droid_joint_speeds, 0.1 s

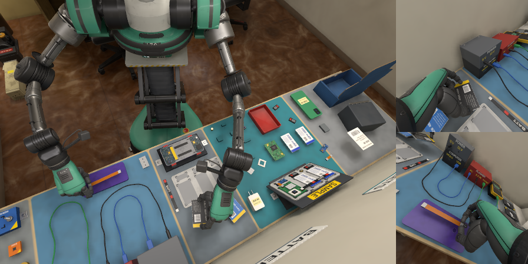R joints 51 48 -39 93 60 -63 9, 600 -228 24, -3 9 -100, 94 35 1, 2, tips 18 34 106, 19 57 108, 6 45 64, -10 43 57, -22 42 52. L joints 64 20 -30 63 47 -64 24, 719 144 68, 1 -43 -90, -100 -1 0, 42, tips 15 -9 125, 15 -86 126, 6 -45 63, -10 -42 56, -22 -42 51. Torso joints 213. Base. Camera 800 84 754, -47 9 -88, 9 99 6

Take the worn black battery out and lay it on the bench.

[0.00, 0.00, 0.00, 0.00, 0.00, 0.00, 0.00, 1.00, 0.000, 0.000, 0.000, 0.000, 0.000, 0.000, 0.000, 0.000, 0.000, 0.000, 0.000, 0.000, 0.000, 0.000, 0.000, 0.12, -0.25, -0.08, -0.48, -0.60, 0.32, 0.72, 0.72, 0.000, 0.000, 0.000, 0.000, 0.000, 0.000, 0.000, 0.000, 0.000, 0.000, 0.000, 0.000, 0.000, 0.000, 0.000, 0.000, 0.000, 0.000, 0.00]
